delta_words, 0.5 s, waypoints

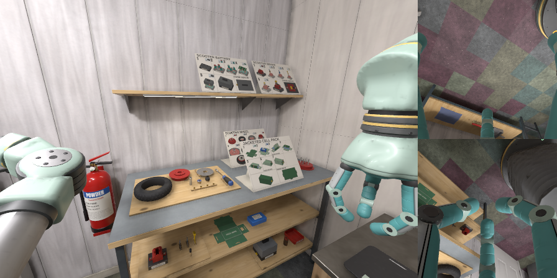R 272 194 217, 0 100 0, -76 0 -65, 24, tips 0 -20 146, 17 10 147, -17 10 147. L -579 283 291, 0 100 0, 100 0 -9, 142, tips 0 82 147, 71 -41 147, -71 -41 147. Base. Head 5 13. Camera 492, 0 24 97, 100 0 0

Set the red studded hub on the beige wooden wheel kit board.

R right 0 tipaway 0 open 1i500500501m500500501 L left 1 tipaway 0 B625487663
